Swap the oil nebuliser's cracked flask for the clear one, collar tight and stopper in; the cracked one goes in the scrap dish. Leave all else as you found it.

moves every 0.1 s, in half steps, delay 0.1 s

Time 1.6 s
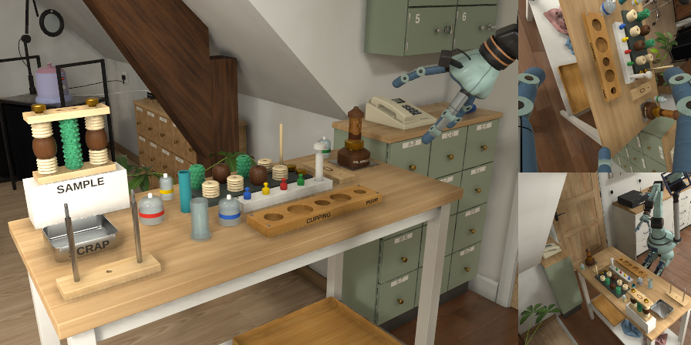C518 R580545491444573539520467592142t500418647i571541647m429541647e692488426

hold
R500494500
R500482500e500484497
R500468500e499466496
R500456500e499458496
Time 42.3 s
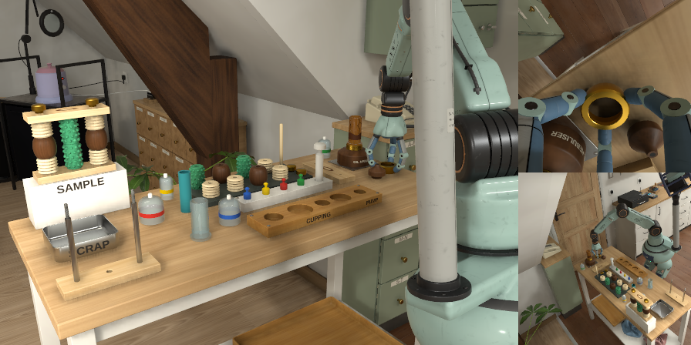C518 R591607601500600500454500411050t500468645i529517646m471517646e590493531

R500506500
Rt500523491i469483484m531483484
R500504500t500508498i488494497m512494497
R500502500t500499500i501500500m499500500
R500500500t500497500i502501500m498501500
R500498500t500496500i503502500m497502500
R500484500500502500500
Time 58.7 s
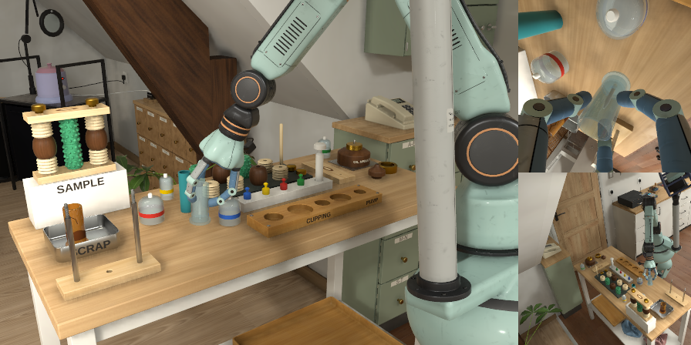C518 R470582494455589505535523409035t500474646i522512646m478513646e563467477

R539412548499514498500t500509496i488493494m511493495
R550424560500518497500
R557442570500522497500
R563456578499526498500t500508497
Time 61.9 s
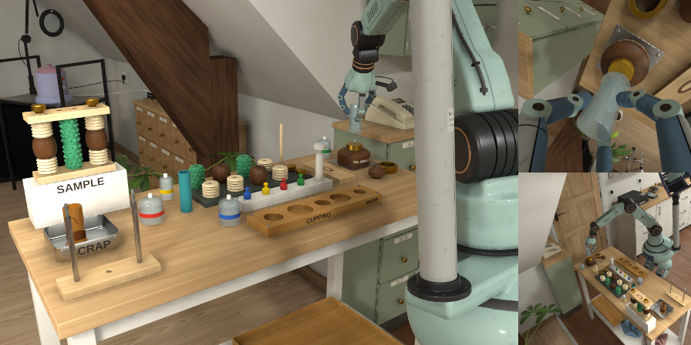C518 R569574619499593538415519451034t500474646i521512646m478512645e583480517

R499502498
hold
hold
R500508497504500499500
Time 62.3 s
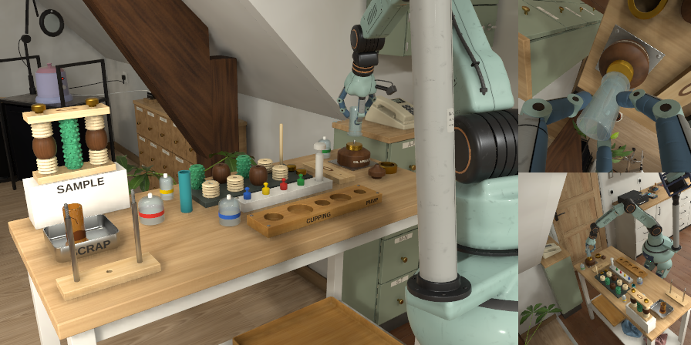C518 R569574619499592538415519451034t500474646i521512646m478512645e582480517

R500516497509500499500
R499518496509500499500
R499518496
R499516498503500500500
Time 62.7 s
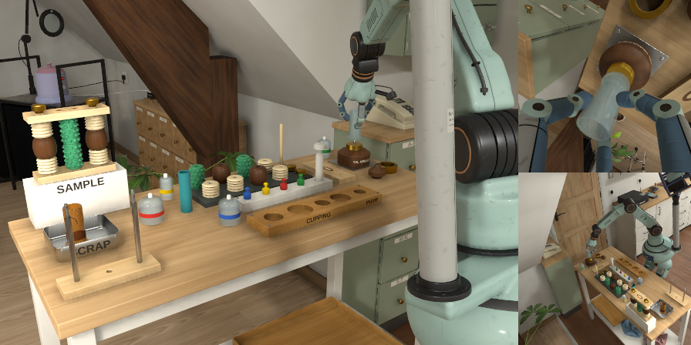C518 R569578618499590543415522452034t500474646i521512646m478512645e582479516

R500516500
R501516502
R502514499
R502508499
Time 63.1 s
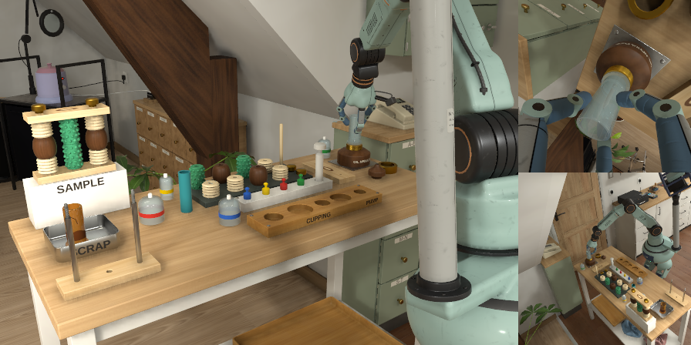C518 R569581618499590543415522452034t500474646i521512646m478512645e582480517

hold
Ri490493495m511494496
hold
Rt500507498i492494497m509496497
R500500500t500502499i497498499m503498499
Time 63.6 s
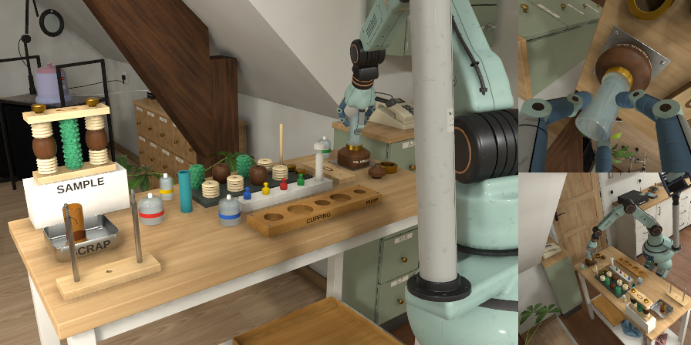C518 R569582618499590543415522452034t500474646i520511645m477511646e582480517

R500498500t500499500i501501500m499500500
R499496498t500497500i503502500m497501500
R500492500t500496500i504502500m496503500
R500480500t500484500i515508500m487509500
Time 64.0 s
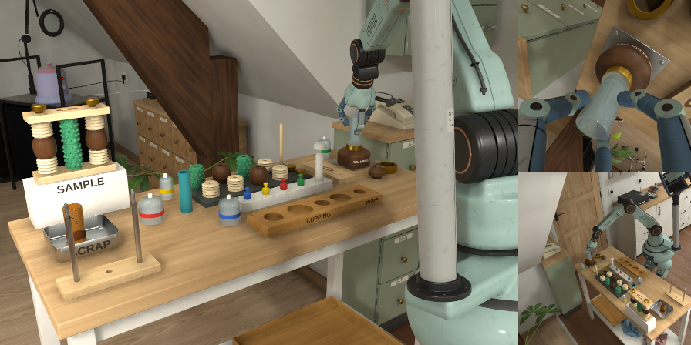C518 R569581618499590543415522452041t500470646i523513646m474513646e582480517

R500464500t500487501i514508501
R502442499497500500500m492506500
R507430495494500499500t500498500
R533446474487498495500
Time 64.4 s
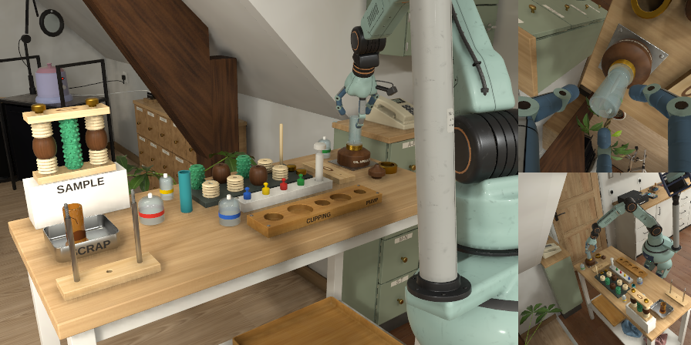C518 R570569618499591542415521452068t500458647i536521647m463521646e583477513

R560474453476496490500
R568504447473490492500
R563528451474482494500
R552546459477474495500
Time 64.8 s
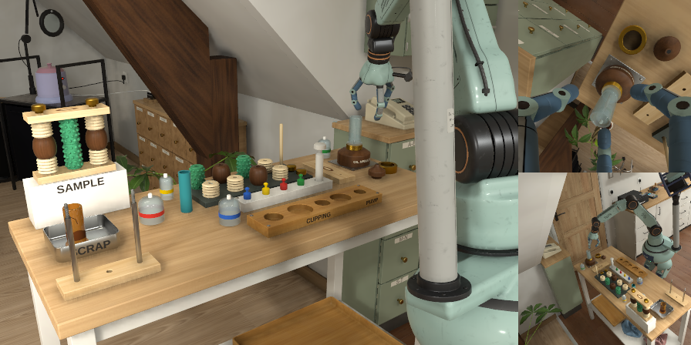C518 R583569607502597525420517442069t500457646i537521647m463521646e587475511

R538556471478470496500
R527562479479468498500
R520562486482470498500
R511558492483472497500
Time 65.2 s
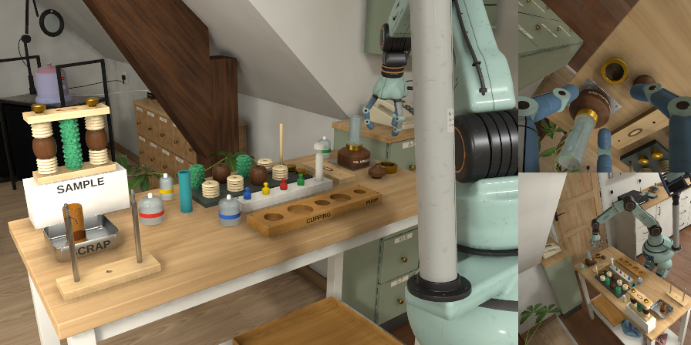C518 R590582601500599511436508423069t500457646i537521647m463521646e590479517

R507550495486474498500
R503542498490478500500
R503534500493482500500
R501528502494488499500
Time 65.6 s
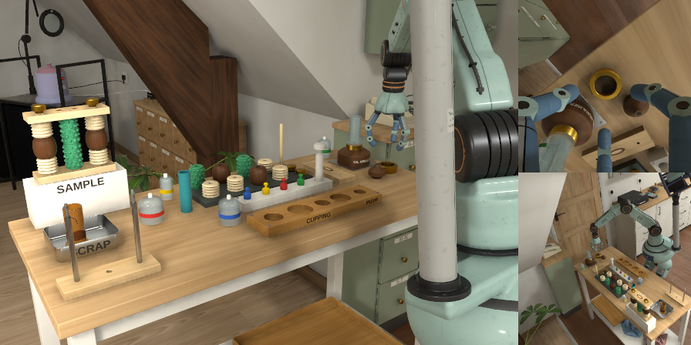C518 R591591600500600502451502413069t500457646i537521647m463521646e590485524

R500524500494492499500
R500514500
hold
hold
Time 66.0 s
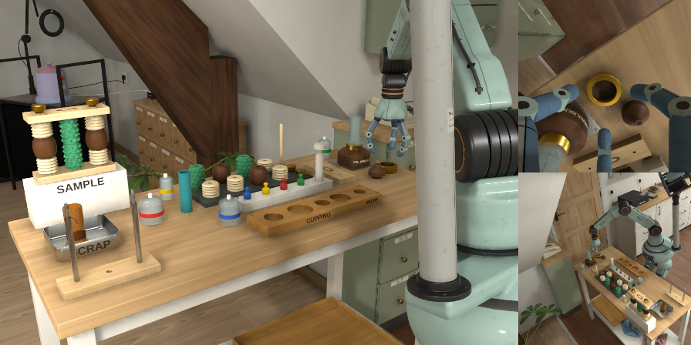C518 R591595600500600500454500411069t500457646i537521647m463521646e590487526

hold
R500518500
R500538500
R500548500
R500544500
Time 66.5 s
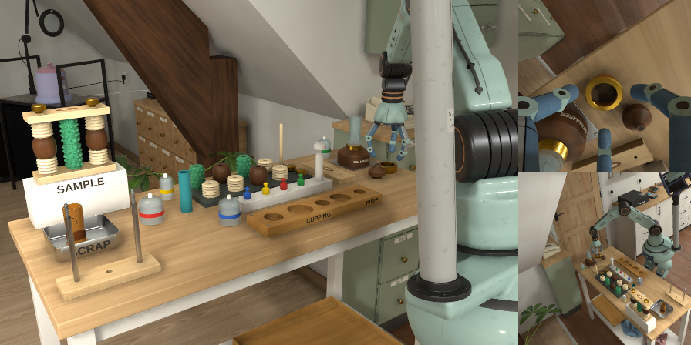C518 R591600600500600500454500411069t500457646i537521647m463521646e590490528

R500538500
R500528500
R500516500
hold
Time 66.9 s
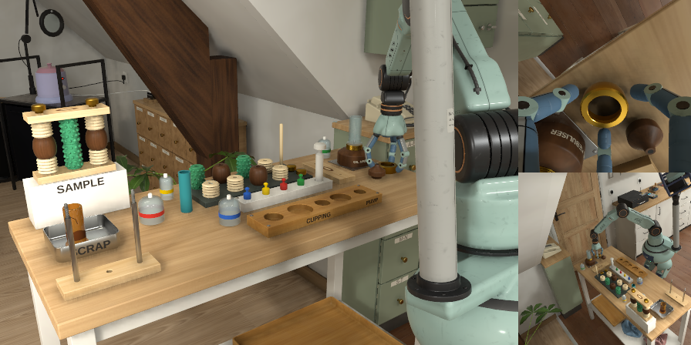C518 R591607600500600499454500411069t500457646i537521647m463521646e590493531

hold
hold
Rt500512500i490494500m510495500
hold
Rt500512500i489494500m510494500
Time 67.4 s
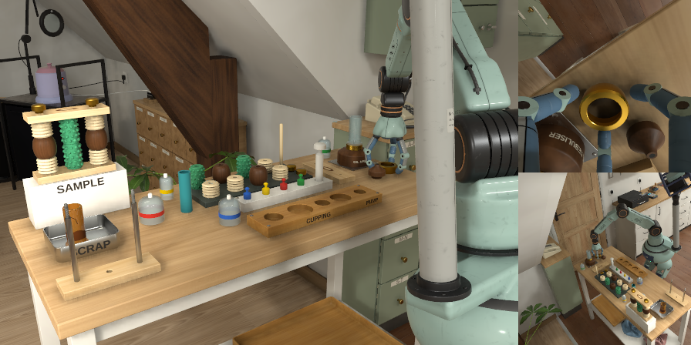C518 R591607600500600500454500411058t500464647i532518647m467519646e590493531

Rt500504498i493497498m506496498
Rt500517493i478487490m522487491
Rt500529486i465479478m535480479
R500488500500498500500t500531485i462478476m538479476
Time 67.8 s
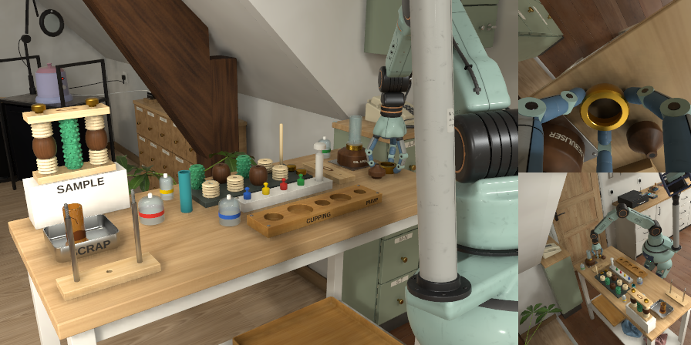C518 R591608600500600500454500411051t500467646i529517646m470517646e590493531

R500466500500496500500
R498442501500494500500
R497422502500490500500
R492406506500484500500
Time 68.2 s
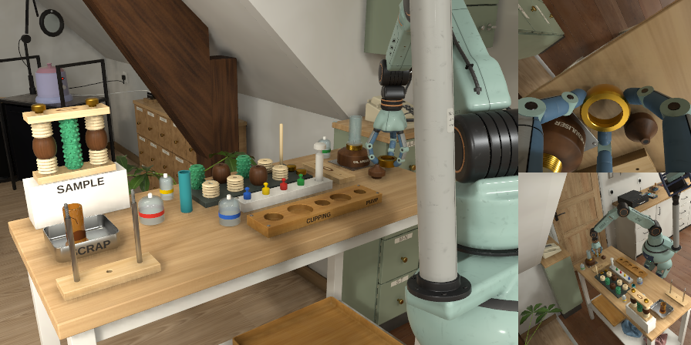C518 R591599601500600500457500410050t500468645i529517646m470517646e590488527

R486398512500482500500
R477400519500480500500
R466402529500478500500
R453416541500476500500
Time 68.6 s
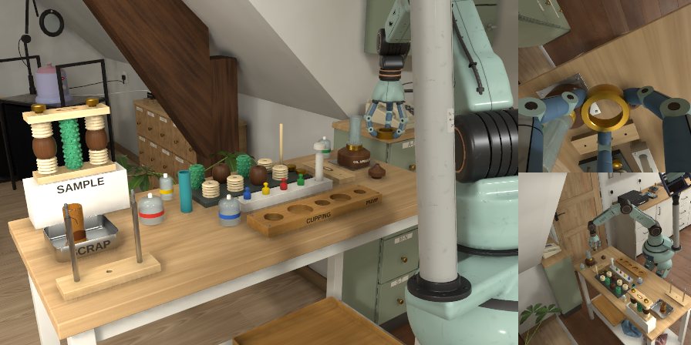C518 R587577604500600500470500405050t500468645i529517646m470517646e589484522

R444436552500474500500
R440462554500476500500
R442482553500478500500
R454506542500482500500
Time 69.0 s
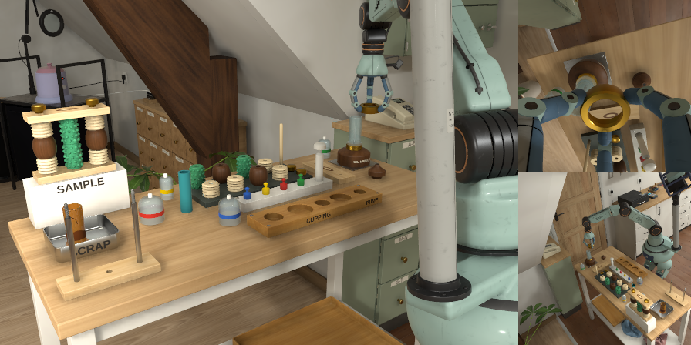C518 R575565615500600500488500401050t500468645i529517646m470517646e584493530

R472528527500488500500
R488536511501494502500
R497530502
R500520500
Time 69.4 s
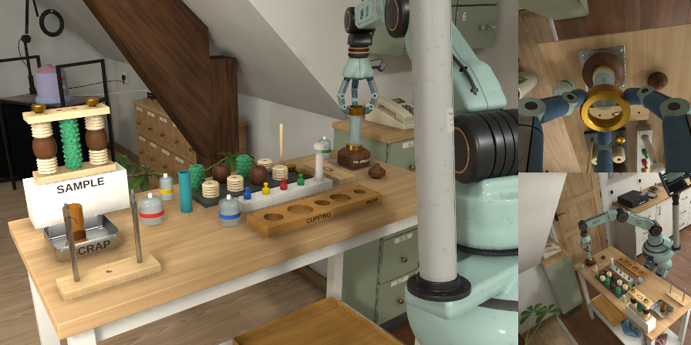C518 R569570620500600500496500400050t500468645i529517646m470517646e582499534

R500510500500500500500
hold
R500498500
hold
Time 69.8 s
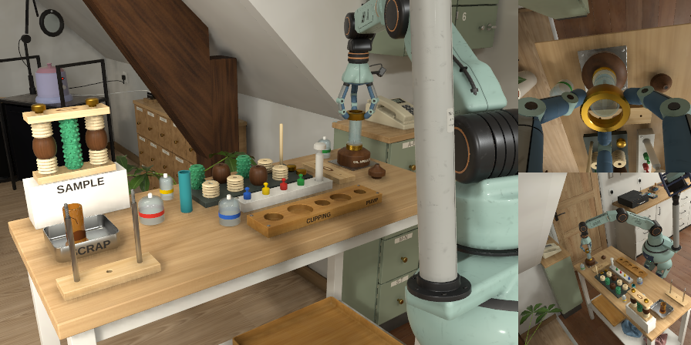C518 R569572620500600500496500400050t500468645i529517646m470517646e582499534

R501502502
R501508502
R501512502
R501514502
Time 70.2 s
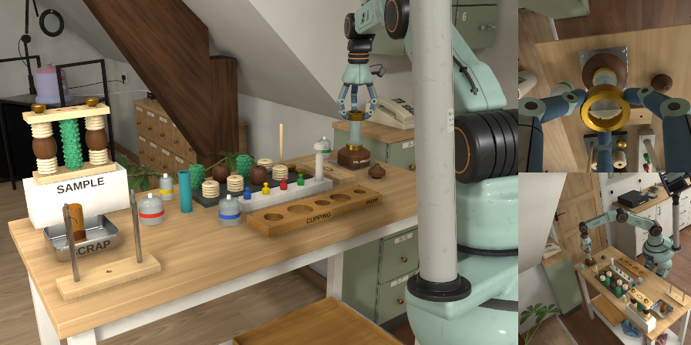C518 R569573620500600500496500400050t500468645i529517646m470517646e582500535

R500514500
R500512500
R500516500
R500526500
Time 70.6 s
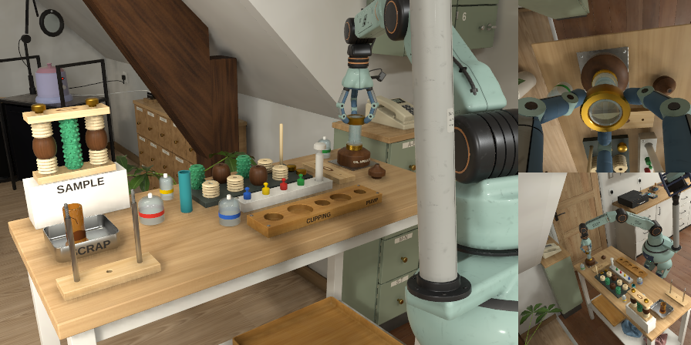C518 R569577620500600500496500400050t500468645i529517646m470517646e582500535

R500538500
R500548500
R500552500
R500548500
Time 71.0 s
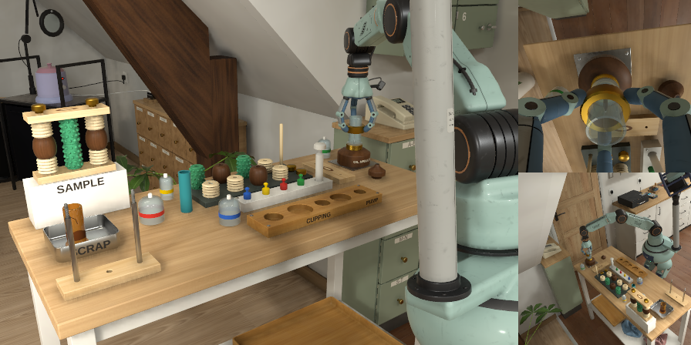C518 R569586620500600500496500400050t500468645i529517646m470517646e582503537

R500536500
R500528500
R500518500
R500508500
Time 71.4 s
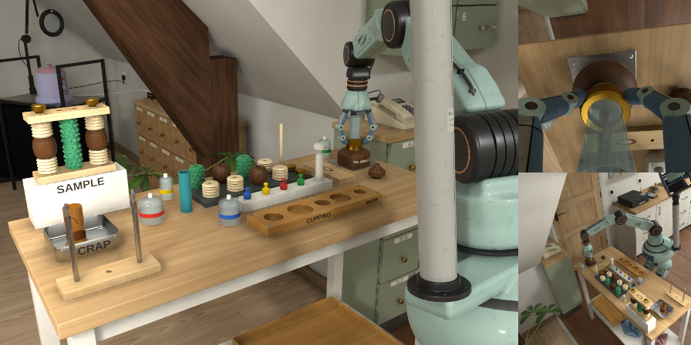C518 R569593620500600500496500400050t500468645i529517646m470517646e582505538

hold
hold
R500504500500542500500
R502504499500586500500
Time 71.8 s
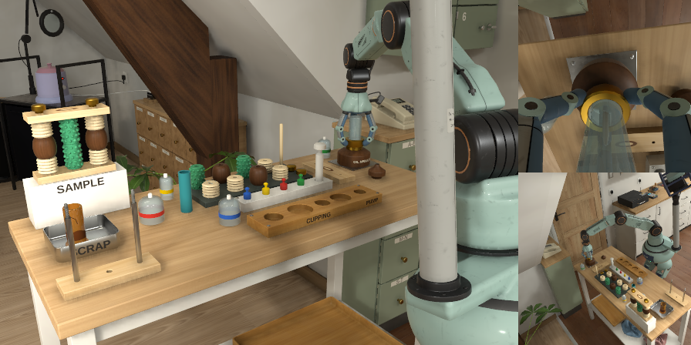C518 R569593620500600500484500401050t500468645i529516646m471517645e582505538

R502504499500604500500
R502504499500606500500
R502504499502606499500
R500504497502608499500t500529487i462480476m538480477
